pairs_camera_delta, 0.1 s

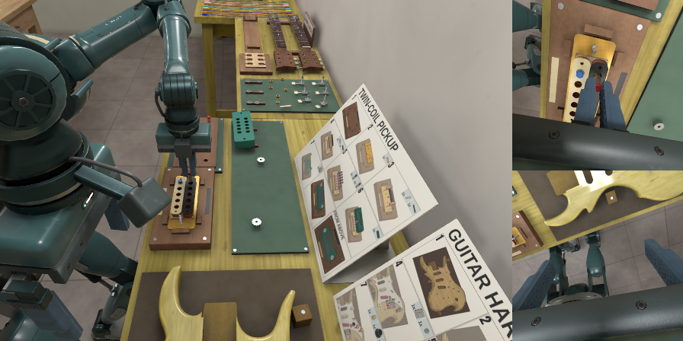R -163 99 334, -5 73 68, -7 68 -73, 110. L -157 0 766, -4 73 68, 100 -1 7, 7. Base. Camera 1471, 5 -73 -68

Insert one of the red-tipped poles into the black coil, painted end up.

R: position x=+0 y=+0 z=+0 | L: position x=+0 y=+3 z=+2 grip=-7 | base forward=+0 left=+0 turn_left=+0.0
